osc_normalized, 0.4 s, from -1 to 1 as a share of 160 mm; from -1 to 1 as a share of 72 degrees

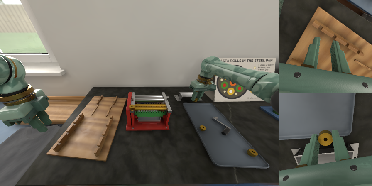R 631 -360 989, 1 0 -100, -11 99 0, 25. L 389 342 1060, 0 1 -100, 97 26 0, 22. Base. Head -1 34. Camera 172 -1 1349, 82 -1 -57, -1 -100 0

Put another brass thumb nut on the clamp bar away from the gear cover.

[-0.128, 0.175, 0.107, -0.001, 0.002, 0.435, 0.99, 0.000, 0.000, 0.000, 0.000, 0.000, 0.000, 0.61, 0.000, 0.000, 0.000, 0.000, 0.000]
